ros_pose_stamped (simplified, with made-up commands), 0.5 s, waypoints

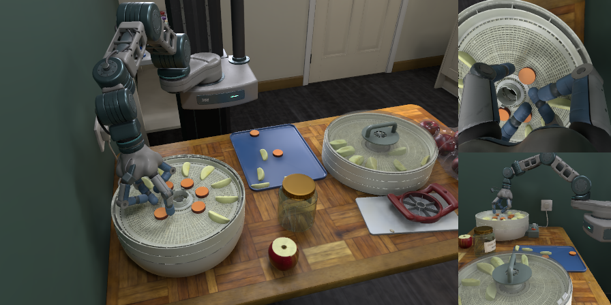R 682 -213 142, 16 13 -98, -76 -62 -20, 39, tips 0 -62 158, 21 0 125, 0 -4 147, -21 0 125. Base. Camera 1352 -114 772, -79 12 -60, 18 98 -5
pose: {position: {x: 0.6819, y: -0.2133, z: 0.1417}, orientation: {x: -0.899, y: 0.427, z: -0.042, w: 0.093}}
gripper: {position: 0.0392}
thumb: {thumb_x: 0.0000, thumb_y: -0.0620, thumb_z: 0.1576}
index: {index_x: 0.0205, index_y: 0.0000, index_z: 0.1246}
middle: {middle_x: 0.0000, middle_y: -0.0038, middle_z: 0.1472}
ring: {ring_x: -0.0205, ring_y: 0.0000, ring_z: 0.1246}
base: {forward: 0.0000, left: 0.0000, turn_left: 0.000}

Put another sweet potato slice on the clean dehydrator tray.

pose: {position: {x: 0.6070, y: -0.1507, z: 0.1831}, orientation: {x: -0.944, y: 0.317, z: -0.029, w: 0.083}}
gripper: {position: 0.0394}
thumb: {thumb_x: 0.0000, thumb_y: -0.0622, thumb_z: 0.1576}
index: {index_x: 0.0205, index_y: 0.0000, index_z: 0.1245}
middle: {middle_x: 0.0000, middle_y: -0.0033, middle_z: 0.1467}
ring: {ring_x: -0.0205, ring_y: 0.0000, ring_z: 0.1245}
